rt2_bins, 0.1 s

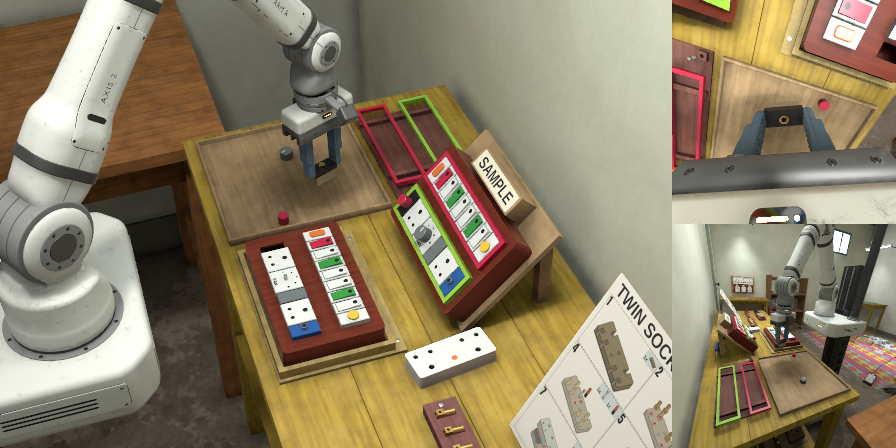R 499 253 111, 0 1 -100, -92 -39 -1, 42. Base. Camera 177 -1162 1225, 18 74 -65, 96 -28 -6

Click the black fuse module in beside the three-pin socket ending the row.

0 111 112 128 128 128 112 180 128 128 128
